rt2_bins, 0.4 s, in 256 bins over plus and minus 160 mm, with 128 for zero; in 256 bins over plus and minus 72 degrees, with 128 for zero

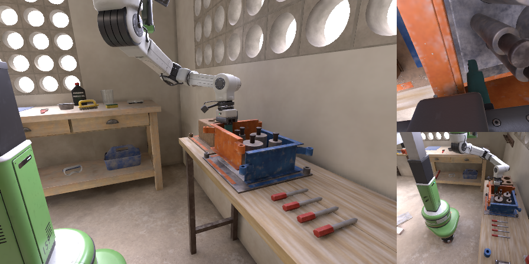R 687 -55 83, 0 -13 -99, -2 -99 13, 16. Base. Camera 304 -742 335, 34 90 -27, 93 -36 -3

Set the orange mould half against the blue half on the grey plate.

0 129 126 118 128 128 128 254 128 128 128
